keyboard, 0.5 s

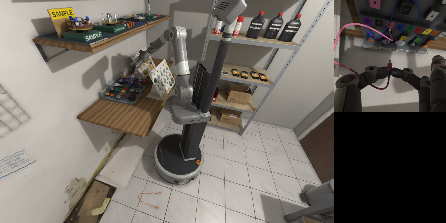R -304 572 1365, -75 66 2, -7 -4 -100, 3, tips 0 -16 159, 30 105 172, 0 11 162, -30 94 177. Base. Camera 1689, 3 67 75, 100 -5 0

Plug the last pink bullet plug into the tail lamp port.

> d25 f113 w43 i2 q20 l12 x3
